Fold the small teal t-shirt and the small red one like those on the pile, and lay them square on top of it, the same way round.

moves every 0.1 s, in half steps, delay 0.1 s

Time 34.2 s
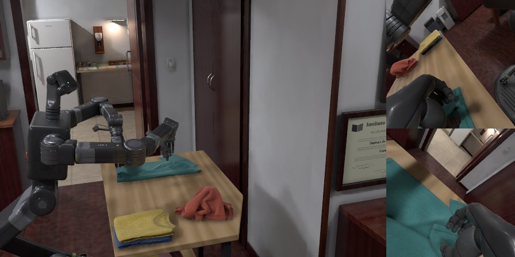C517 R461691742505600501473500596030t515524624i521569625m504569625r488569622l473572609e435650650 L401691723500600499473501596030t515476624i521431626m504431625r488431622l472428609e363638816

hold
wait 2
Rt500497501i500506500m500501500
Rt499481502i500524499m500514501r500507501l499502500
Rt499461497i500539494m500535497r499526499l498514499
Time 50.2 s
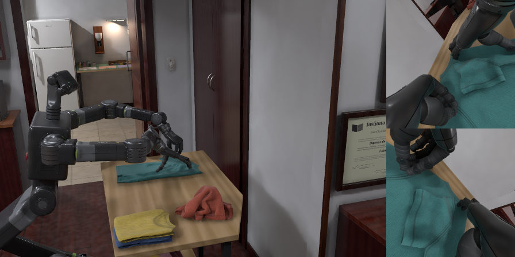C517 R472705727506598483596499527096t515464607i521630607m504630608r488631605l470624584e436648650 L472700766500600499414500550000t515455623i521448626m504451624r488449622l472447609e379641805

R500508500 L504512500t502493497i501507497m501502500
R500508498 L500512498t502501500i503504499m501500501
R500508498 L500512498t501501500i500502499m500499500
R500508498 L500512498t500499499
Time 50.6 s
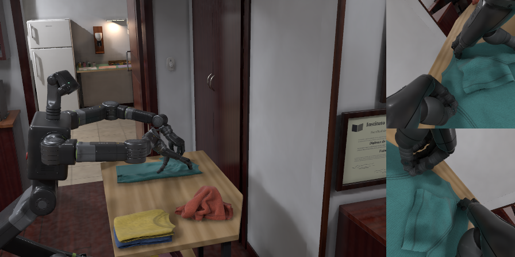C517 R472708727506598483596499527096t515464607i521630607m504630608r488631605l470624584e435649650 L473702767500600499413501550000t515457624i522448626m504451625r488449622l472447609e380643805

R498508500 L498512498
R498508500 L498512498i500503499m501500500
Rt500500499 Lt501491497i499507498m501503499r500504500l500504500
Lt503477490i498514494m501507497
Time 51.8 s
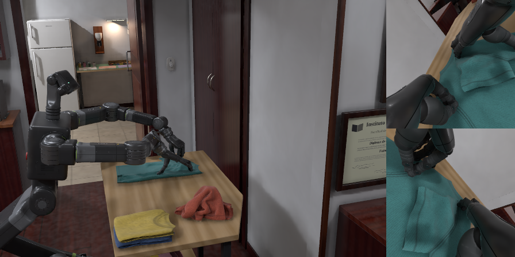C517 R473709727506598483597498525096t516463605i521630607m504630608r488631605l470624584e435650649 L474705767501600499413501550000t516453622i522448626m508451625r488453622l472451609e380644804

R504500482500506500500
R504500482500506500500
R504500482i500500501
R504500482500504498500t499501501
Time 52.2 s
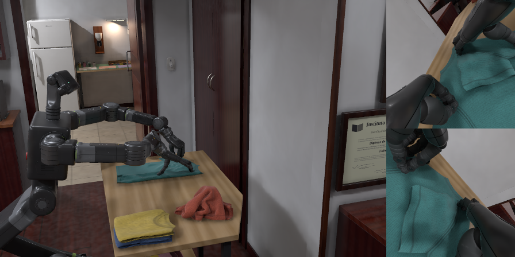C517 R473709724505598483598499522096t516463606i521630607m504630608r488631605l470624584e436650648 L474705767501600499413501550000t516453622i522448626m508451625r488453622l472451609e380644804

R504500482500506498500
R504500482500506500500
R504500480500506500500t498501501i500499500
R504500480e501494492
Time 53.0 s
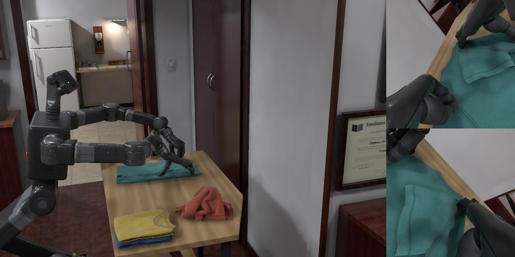C517 R475709718503598483599499515096t516464606i522630607m504630608r488631605l470624584e436649645 L474705767501600499413501550000t516453622i522448626m508451625r488453622l472451609e380644804

hold
Ri499499501
hold
hold
Rt498501500i499499500
hold
hold
Rt499501501
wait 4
Rt500501501
Ri500500501
hold
hold
hold
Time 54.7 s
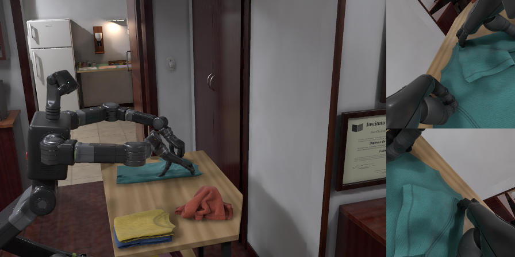C517 R475709718503598483599499515096t515463607i521630607m504630608r488631605l470624584e436649644 L474705767501600499413501550000t516453622i522448626m508451625r488453622l472451609e380644804

hold
Ri501500500
Rt500500501
hold
hold
Ri500499499
Rt500501500
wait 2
Rt500501500
Ri499500501
hold
R498500496
R501500490
R502500486
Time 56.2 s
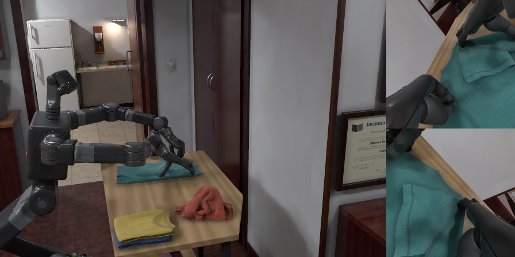C517 R475709718504598483599499515096t515464606i521630607m504630608r488631605l470624584e436649644 L474705767501600499413501550000t516453622i522448626m508451625r488453622l472451609e380644804

R502500484
R502500486
R502500486i500500501
R502498486t499501501
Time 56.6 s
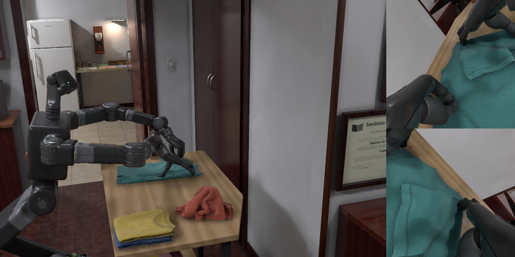C517 R476709715504598483599499515096t516464606i521630607m504630608r488631605l470624584e436649641 L474705767501600499413501550000t516453622i522448626m508451625r488453622l472451609e380644804

R502496486
R501490488
R501480494t499500501i500499500
R498474498
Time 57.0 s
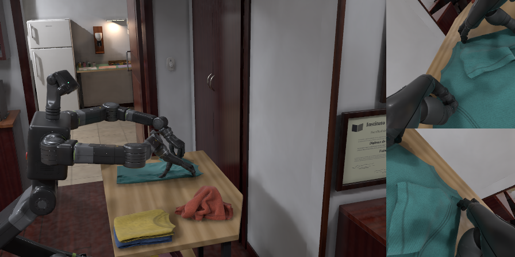C517 R476708713504598483599499515096t515464606i521630607m504630608r488631605l470624584e436649639 L474705767501600499413501550000t516453622i522448626m508451625r488453622l472451609e380644804

R498472500t500499500
R498478500
R500486498
Rt500500499
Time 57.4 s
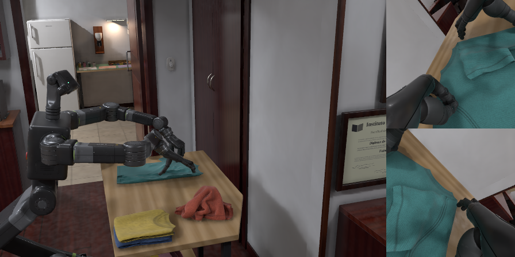C517 R476704713504598483599499515096t515464607i521629607m504630608r488631605l470624584e437647639 L474705767501600499413501550000t516453622i522448626m508451625r488453622l472451609e380644804

hold
hold
R498496500 L496500500
R492482499 L496486502
R486466500 L496470503
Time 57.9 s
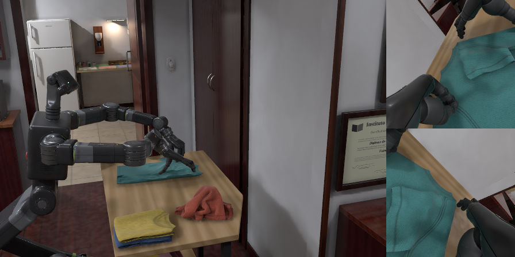C517 R476703713504598483599499515096t515464606i521629607m504630608r488631605l470624584e437646639 L474705767501600500413501550000t516453622i522448626m508450625r488453622l472451609e380644804

R476460501502494500500e501476492 L493462507500504500500m497511494
R466466502502486500500 L489464509500508500500
R456474501504476502500 L486474514500514500500
R447480502505468505500 L486480518500520500500
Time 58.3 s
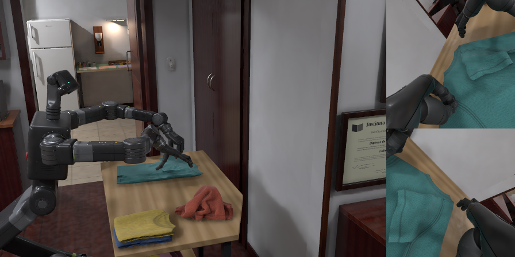C517 R471696714505599484598499521096t515464606i521629607m504630608r488631605l470624584e437642635 L472698769501600499415501553000t516453622i522448626m508450625r488453622l472451609e378642806

R441484503505466505500 L483486522500522500500t503477488i498517492m497507496r500496500l500496500
R437486504505466505500 L483486522500522500500t501484492i498513495m496504498
R435488504505466507500e498496468 L481486522500522500500t501493496i501509497m497502499
R437488502507464507500e496496467 L481486522502522500500t501501499i503505499m498499500e498498502
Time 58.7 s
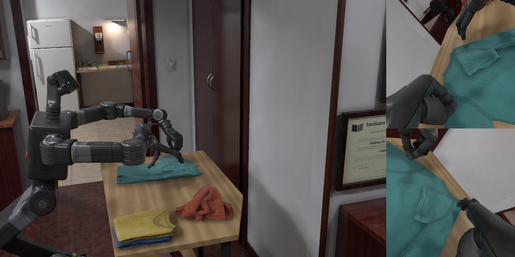C517 R459693715505599489590500545096t515464606i521629607m504630608r488631605l470624584e436642628 L469695773501600499425501566000t514453622i520446626m504450625r488450622l472448609e376643808

R437488502507464505500e496498469 L481486522502524500500t500503500i501502500
R437486502507466505500 L483486522500522500500t500502500
R435488504505466507500 L481488524500522502500
R437488504505466507500 L483486524500522502500i500501500
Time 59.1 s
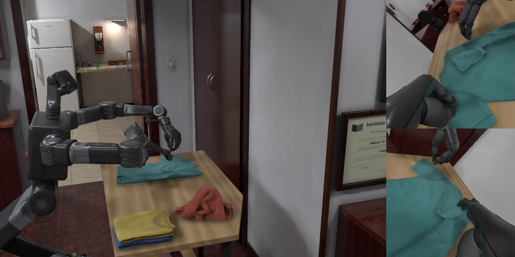C517 R445691716503600495575501566096t515464606i521629607m504630608r488631605l470624584e436641622 L465693778501600500436501577000t514457622i522449626m503449625r488449622l472447609e375643809

R437488504507466505500 L481486522500522500500
R441488503507468505500 L483488520500520500500m501500500
R462492501504480502500 L488492513500514500500
R484496500502492502500 Lm501501500
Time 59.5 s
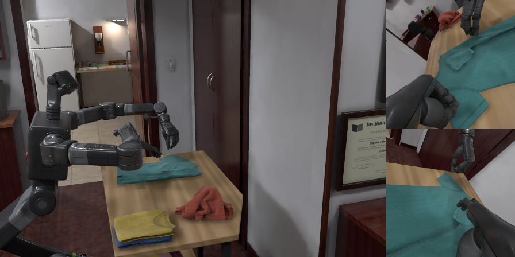C517 R433689717501600500558500582096t515464606i521629607m504630608r488631605l470624584e435642619 L462691783500600500449501586000t514457622i522449626m503449625r488449622l472447609e375644809

R498498498 L498498498
hold
Lt501498500
Li499502500
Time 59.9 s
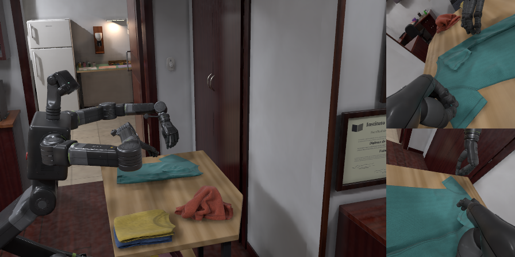C517 R432689717500600500556500583096t515464606i521629607m504630608r488631605l470624584e435642618 L462691783500600499450501586000t514457622i522449626m504449626r488449622l472447609e376644808

hold
Rt500502503i500497503m500499501 Lm500501499
Rt501508508i500491509m500494506r500496503l500500501 Lm500502499
Rt502516513i500480515m500489510r500490509l501495506
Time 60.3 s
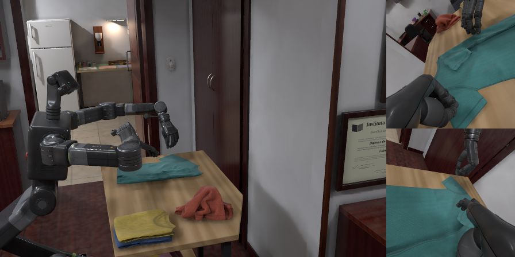C517 R432689717500600500557500582096t515466609i521626611m504628610r488630605l470624585e435642618 L462691783500600500450501586000t514457623i522449626m504450625r488449622l472447609e376644808

Rt499519513i500481513m500481514r500481514l502487513
Rt501516509i500487507m500486510r500485511l502485514
Ri500493503m500488507l501489509 Lt501498499
Rt500504502r500492504l500493505
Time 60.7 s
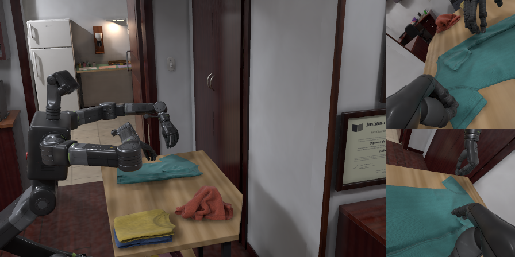C517 R432689717500600500557500582096t516486622i521605624m504610624r488613619l472609599e435642618 L462691783500600500450501586000t514458623i522449626m504450625r488449622l472447609e376644808

Rl500496503
R496498502500498500500t499507502i500497501m500496500r500492502l500497502
R486500512500490500500t500512502i500491501m500491500r500490501l500494503 L498500500t501502500i500496501m500497500r500496500l500496500
R477502523500482500500t500515501i500489500m500488500r500488500l501491505 L500502502t500511501i500488502m500488502r500489500l500490501
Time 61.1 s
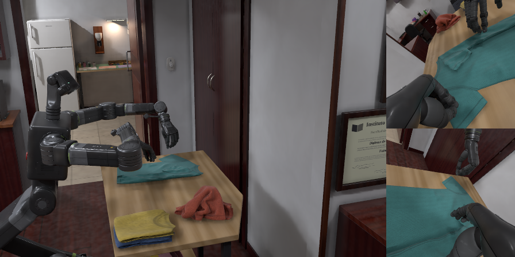C517 R431689718500600500554500584093t515494625i521600626m504603625r488602622l472602604e435643619 L462691783500600500450501586000t514458623i522449626m504450625r488448622l472446609e376644808

R470502531500478500500t500512500i500490499m500488500r500488500e505496529 L500502504t500516501i500485501m499482503l500487500
R470502533500478500500t500509499i500491499m500488500r500489500l500494503 L500500502t500513501i500485500m500488500r500489500l500491500
R470502533500478500500t500510500i500488500m500488500r500488500l500493503 L500500502i500490499r500493500l500493499
R468504530500478500500t500513500i500487500m500488500r500488500l500491502 L500502502t501502500i500496499m501499498
